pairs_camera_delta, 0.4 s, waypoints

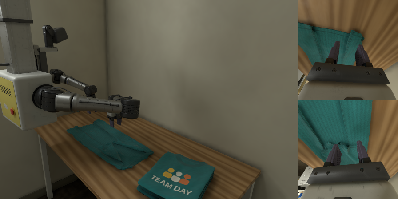R -231 169 1389, -2 95 30, 73 -19 65, 45. L -458 93 1622, -2 95 30, 73 -19 65, 45. Base. Camera 690, 3 -96 -29

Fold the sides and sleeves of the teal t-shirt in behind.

R: position x=-5 y=+4 z=-4 rotation rx=-0.2 ry=-0.1 rz=+0.2 | L: position x=-5 y=+4 z=-4 rotation rx=-0.2 ry=+0.0 rz=+0.2 | base forward=-90 left=+10 turn_left=+0.0
